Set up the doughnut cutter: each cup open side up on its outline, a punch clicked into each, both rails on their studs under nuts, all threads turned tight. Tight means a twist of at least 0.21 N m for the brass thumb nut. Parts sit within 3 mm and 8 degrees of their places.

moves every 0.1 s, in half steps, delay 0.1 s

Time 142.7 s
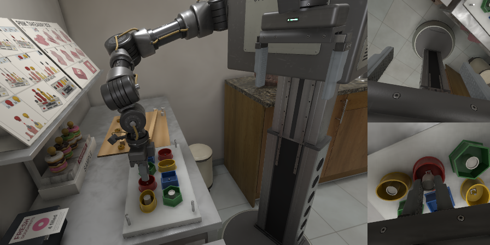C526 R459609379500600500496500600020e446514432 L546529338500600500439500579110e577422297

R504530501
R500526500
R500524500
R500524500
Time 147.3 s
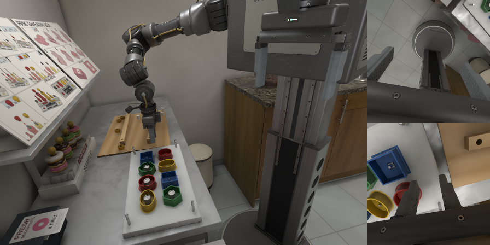C526 R458606438500600500495500600034e448507490 L546529338500600500439500579110e577423297

R499500625
R499500625
R499500622
R499500622
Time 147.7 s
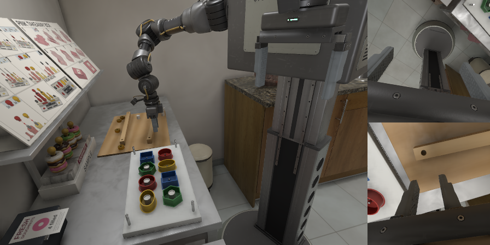C526 R458606461500600500495500600034e460502512 L546529338500600500439500579110e577423297

R498498624
R498498624
R499498622
R499500622e564466551
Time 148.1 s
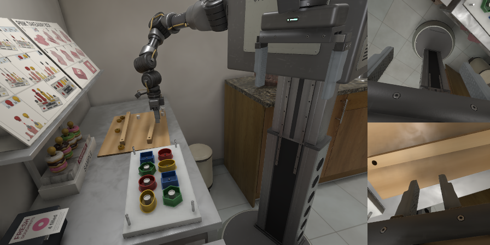C526 R458606485500600500495500600034e474495528 L546529338500600500439500579110e577422297

R499500622e562470544
R499500622e557474538
R499498622e551476530
R499502622
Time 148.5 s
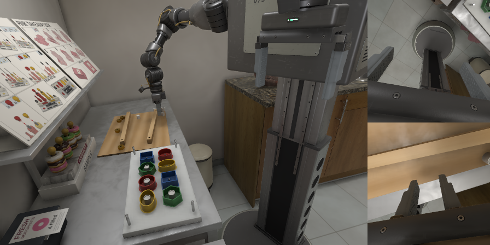C526 R457606509500600500495500600034e486489536 L546529338500600500439500579110e577423297

R497508618
R499520601
R498530577
R500536544
